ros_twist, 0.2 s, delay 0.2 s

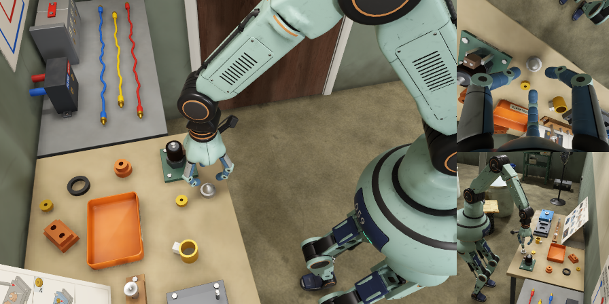R 429 -167 86, 1 0 -100, -6 100 0, 47, tips 0 -32 146, 27 16 146, -26 16 146. Base. Camera 483 319 794, -13 -60 -79, -98 22 0

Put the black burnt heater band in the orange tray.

twist: {linear: {x: 0.082, y: -0.127, z: 0.054}, angular: {x: -0.03, y: 0.03, z: -0.66}}
gripper: {position: 0.053}
thumb: {thumb_x: 0.000, thumb_y: 0.000, thumb_z: 0.000}
index: {index_x: 0.000, index_y: 0.000, index_z: 0.000}
middle: {middle_x: 0.000, middle_y: 0.000, middle_z: 0.000}
cmd_vel: {linear: {x: 0.000, y: 0.000}, angular: {z: 0.00}}
